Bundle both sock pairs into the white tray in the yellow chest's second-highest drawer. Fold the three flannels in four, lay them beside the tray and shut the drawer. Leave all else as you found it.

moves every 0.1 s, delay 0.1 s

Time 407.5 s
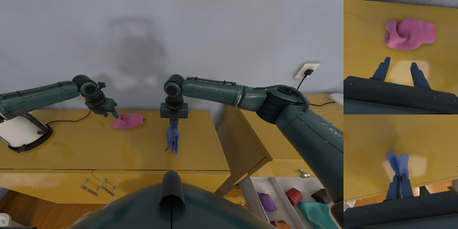C543 R505604336500600500600500498009e577549309 L423606357500597526599504484050e382543280 E500543

R532500484500500498500
R532500484500499498500e531497489
R531500484500499498500e530496488
R532500484500499498500e528496487
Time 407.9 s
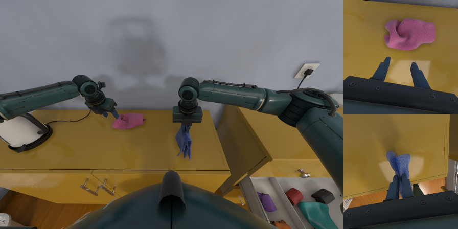C543 R519604329502600502600498499009e591548305 L423606357500597526599504484050e382543280 E500543

R532500484501500498500
R532500484501500498500
R531500484500499498500
R532500484500499498500
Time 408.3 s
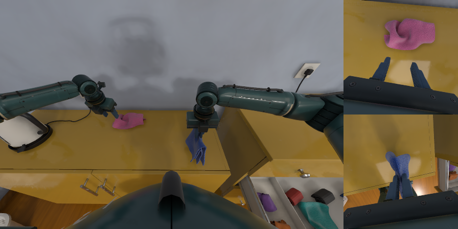C543 R531604324504600503600496499009e600547300 L423605357500597526599504484050e382543280 E500543

R532500484501499498500
R529500486
R518500491
hold
